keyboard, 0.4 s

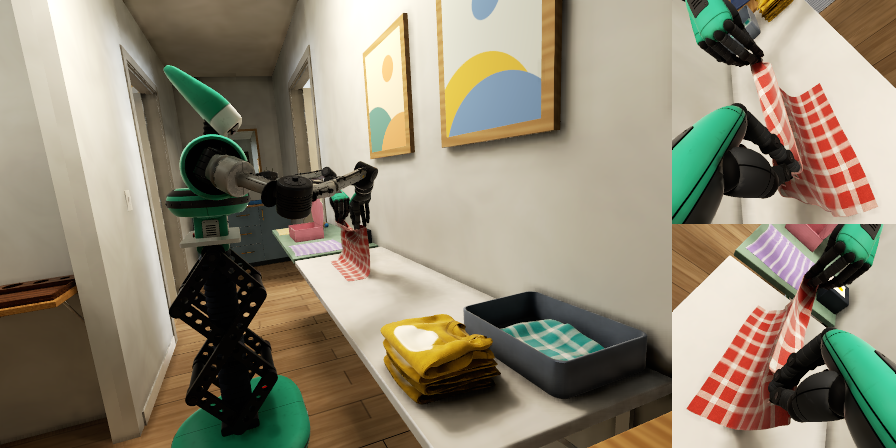R 61 206 1199, 0 100 -1, -23 1 97, 0, tips 16 42 124, 22 49 124, 8 52 126, -13 47 122, -27 49 109. L -10 206 1431, 0 100 0, -35 0 94, 0, tips 11 -45 123, 21 -45 124, 10 -57 128, -13 -47 122, -28 -49 109. Base. Camera 408, -1 16 99, 100 9 0

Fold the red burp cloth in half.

R> d38 f26 w12 L> d38 f27 w12
